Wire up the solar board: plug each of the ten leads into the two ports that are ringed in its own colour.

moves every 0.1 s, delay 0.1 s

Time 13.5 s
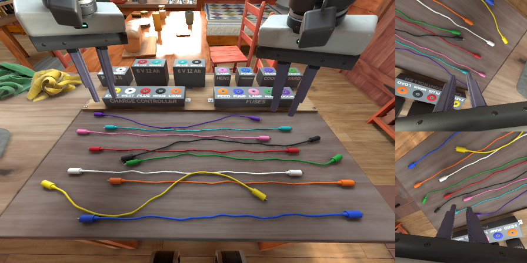C548 R548557319524596511423512563024e600495280 L444556326476596511424488436025e404483270 E500549

R510507521506517495500 L497513514505483504500
R510507521505517495500 L497513514505484505500
R510508521505517495500 L496514512505484505500e512508515
R511509519505516495500 L495515510505483505500
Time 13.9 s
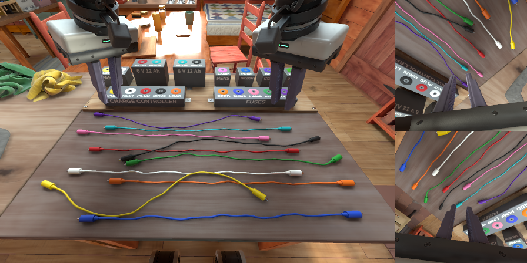C548 R552560328533594511440512579024e596495283 L442561332467594511441489420025e409484274 E500549

R510512516505516495500 L494517507505483505500
R511516514506517495500 L493517505506483505500e506512514
R510518510506517495500 L493518503506484505500e504514514
R509520506505517495500 L493519502505484504500e508509511
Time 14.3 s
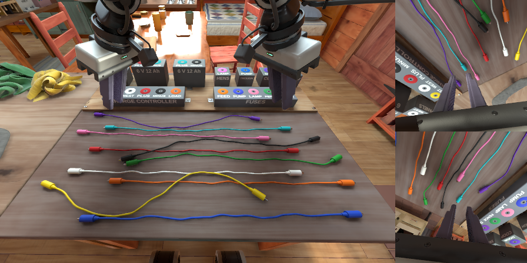C548 R557567335544590508467508594024e589497288 L439569335456590508468492406025e414490282 E500549

R510521502505517495500 L494517501505483504500
R509521501505516495500 L494516500505483505500e508511511
R507518501505514496500 L494515500504486504500e504515511
R505514500504511497500 L495512500504489503500e503511508
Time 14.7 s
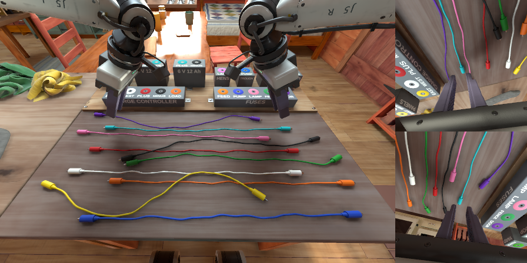C548 R561575336551586503489503599024e586500291 L437576335449586503490497401025e417493285 E500549

R504509499502507498500 L497507500502493502500e503506505
R502505500 L498504500501497501500
R501503500500501500500
hold
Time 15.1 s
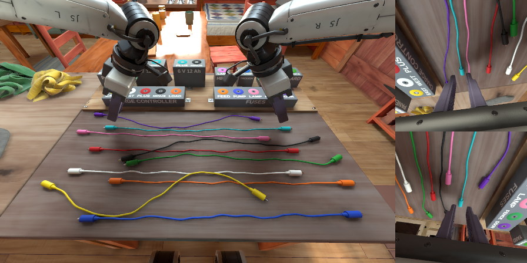C548 R562579336553585501498500600024e585502292 L435579335447585500500500400025e418496288 E500549

hold
L500500500
R500500500 L499501500
R503505500 L497505500500501500500
R507511500 L494510499500502500500
